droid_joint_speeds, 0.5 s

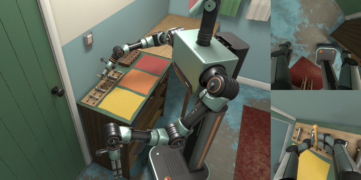R joints -11 62 99 66 -44 122, 526 -470 899, 61 15 -78, -31 -86 -41, 2, tips 0 -9 145, 12 10 146, -12 10 146. L joints 28 0 88 0 -115 90, 545 237 894, 0 0 -100, 0 -100 0, 126, tips 0 75 145, 12 -74 147, -12 -74 147. Torso joints 741. Base. Camera 581 764 1828, -19 -73 -66, -97 24 1

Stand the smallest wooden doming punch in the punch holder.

[-0.64, 0.31, -0.01, 0.41, 1.32, -0.34, 1.00, 0.000, 0.000, 0.000, 0.000, 0.000, 0.000, 0.000, 0.000, 0.000, 0.00, 0.00, 0.00, 0.00, 0.00, 0.00, 0.00, 0.000, 0.000, 0.000, 0.000, 0.000, 0.000, 0.000, 0.000, 0.000, 0.000, 0.000, 0.000, 0.000]
